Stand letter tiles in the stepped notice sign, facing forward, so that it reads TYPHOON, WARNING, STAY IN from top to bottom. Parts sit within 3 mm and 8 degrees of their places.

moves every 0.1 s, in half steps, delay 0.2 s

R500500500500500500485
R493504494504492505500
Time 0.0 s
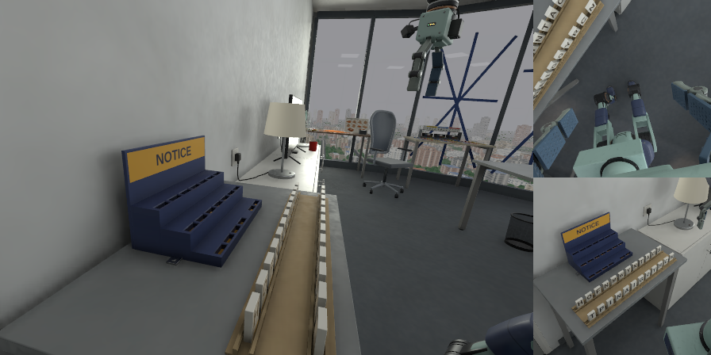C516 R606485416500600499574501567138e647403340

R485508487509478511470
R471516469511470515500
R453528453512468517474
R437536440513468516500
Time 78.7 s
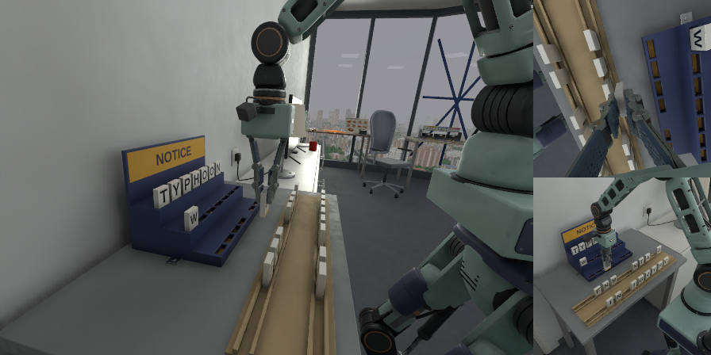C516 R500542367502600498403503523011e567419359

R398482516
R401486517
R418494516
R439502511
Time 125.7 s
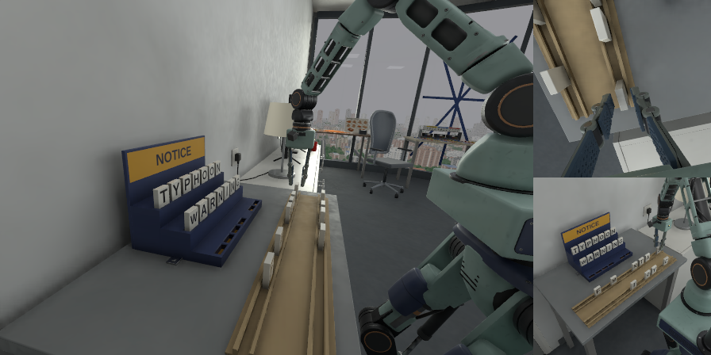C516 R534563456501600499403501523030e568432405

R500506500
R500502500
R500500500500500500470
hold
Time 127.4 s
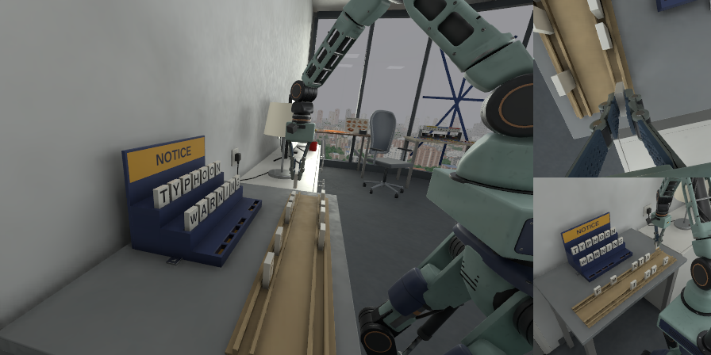C516 R531552450501600499403501523011e572424396

R450472410e497482449
R454480409e497486453
R455484411498500501500e496488456
R451486408
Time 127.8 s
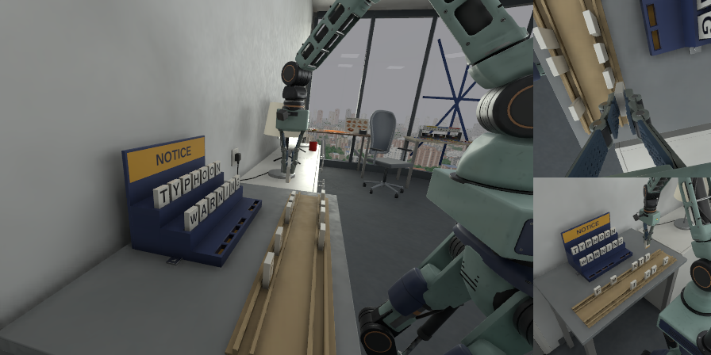C516 R521544431501600499403502523011e572420384

R452490410
R452494410
R450496406
R450498406
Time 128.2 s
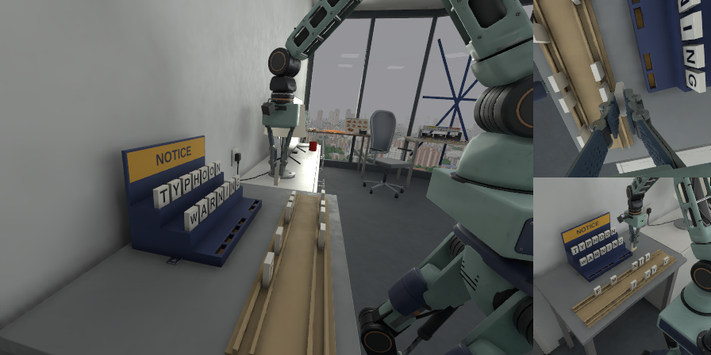C516 R511542411501600499403502523011e570419375

R452500410
R452502410
R451504408
R453508407e475518458
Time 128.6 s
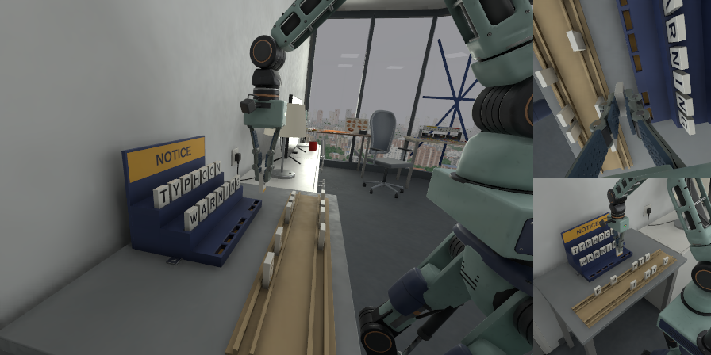C516 R501541391502600499403502523011e566420368

R453510407
R452514410
R455520417
R465526435
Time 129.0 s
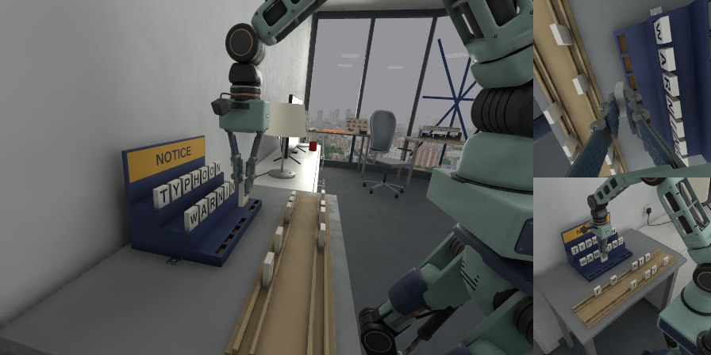C516 R490543370502600499403502523011e560425359

R478528455
R489522479499500503500
R495514493
R500508500
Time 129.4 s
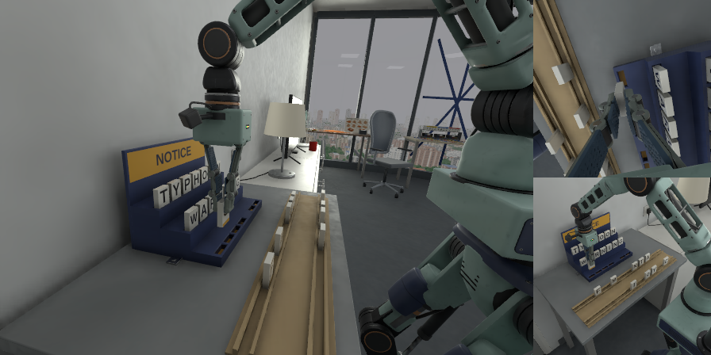C516 R484549358502600499403502523011e555430354

hold
hold
hold
R501518502
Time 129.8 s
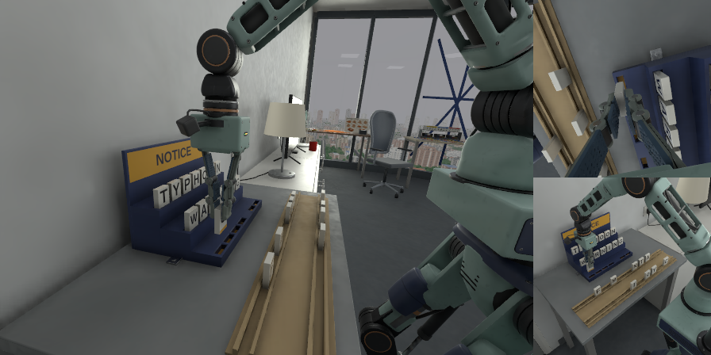C516 R483550357501600499403501523011e555430355

R503538501
R502550499
R500550500
R500540500
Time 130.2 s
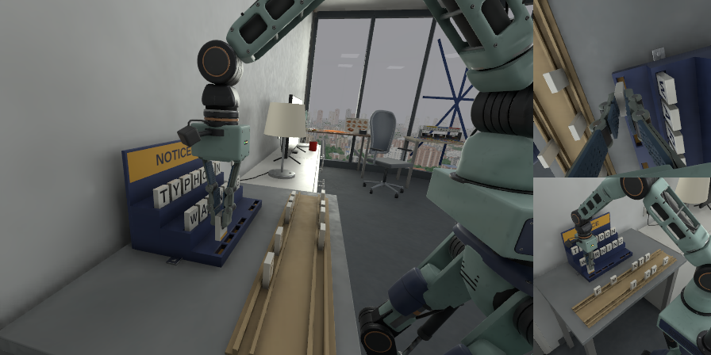C516 R484557357501600499403502523011e552433355

R500530500
R500520500
R500516500
hold
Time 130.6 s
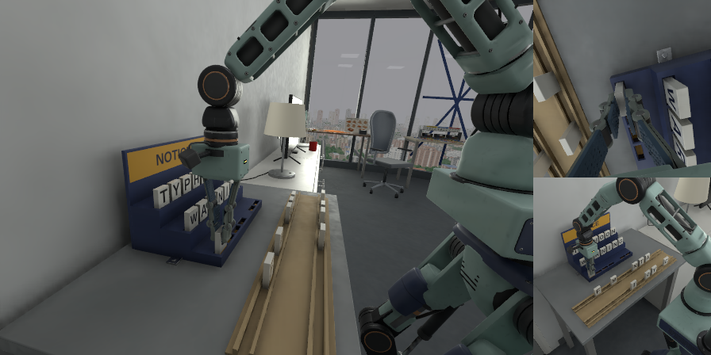C516 R484564357501600499403502523011e549437355

hold
R500504500500500500519
hold
hold
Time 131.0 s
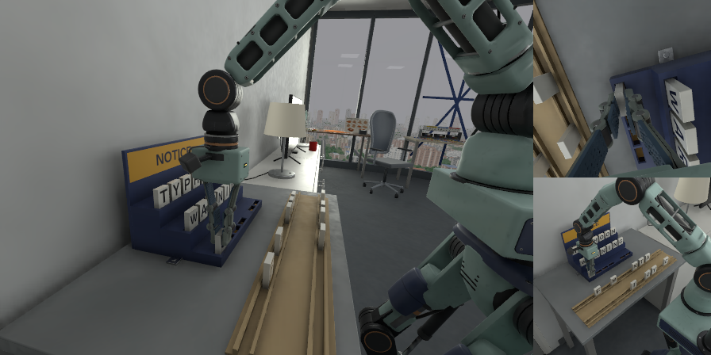C516 R484565357501600499403501523014e549437355

hold
R500494500e501498493
R500474500e510488493
R503454503e520476500
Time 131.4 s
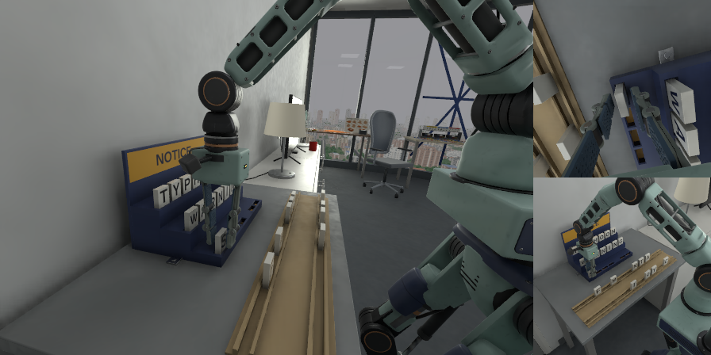C516 R484565358501600499403501523030e549437354

R517448523e529466511
R532456547e531462521
R547466569
R557478580
